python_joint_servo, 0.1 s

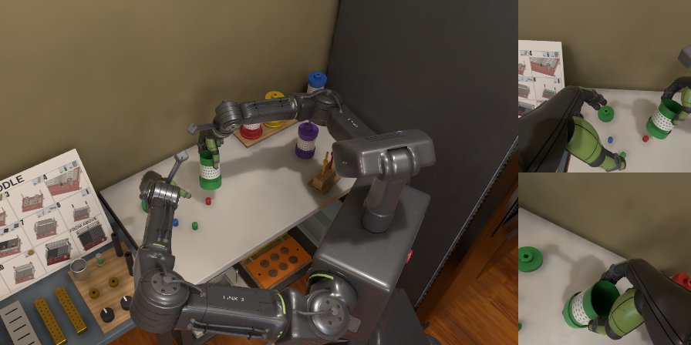R joints 80 39 -75 94 59 -92 86, 558 -191 996, -13 21 -97, 82 -53 -22, 51, tips 14 9 125, 26 75 125, 10 75 126, -11 43 56, -22 42 51. L joints 115 34 -116 100 88 -31 81, 546 15 1082, -10 -58 -81, -100 7 7, 88, tips 15 5 124, 24 -98 125, 7 -98 125, -10 -40 66, -22 -40 60. Torso joints 442. Base. Camera -28 694 2148, 28 -60 -75, -88 -48 5
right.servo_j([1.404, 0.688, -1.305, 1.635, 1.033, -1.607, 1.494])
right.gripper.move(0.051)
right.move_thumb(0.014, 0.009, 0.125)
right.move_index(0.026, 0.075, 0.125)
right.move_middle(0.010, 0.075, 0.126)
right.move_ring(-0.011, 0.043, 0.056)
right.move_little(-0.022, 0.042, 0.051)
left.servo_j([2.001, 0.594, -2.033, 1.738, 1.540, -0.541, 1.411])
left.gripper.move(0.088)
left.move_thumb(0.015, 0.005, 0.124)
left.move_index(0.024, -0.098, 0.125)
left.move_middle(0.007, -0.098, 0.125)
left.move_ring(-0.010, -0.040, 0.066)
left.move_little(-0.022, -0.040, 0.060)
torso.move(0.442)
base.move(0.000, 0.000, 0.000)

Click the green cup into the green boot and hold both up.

right.servo_j([1.428, 0.597, -1.258, 1.588, 1.128, -1.705, 1.640])
right.gripper.move(0.036)
right.move_thumb(0.018, 0.046, 0.117)
right.move_index(0.023, 0.061, 0.122)
right.move_middle(0.005, 0.055, 0.119)
right.move_ring(-0.010, 0.044, 0.055)
right.move_little(-0.022, 0.043, 0.050)
left.servo_j([1.826, 0.578, -1.811, 1.520, 1.915, -0.758, 0.932])
left.gripper.move(0.087)
left.move_middle(0.006, -0.098, 0.125)
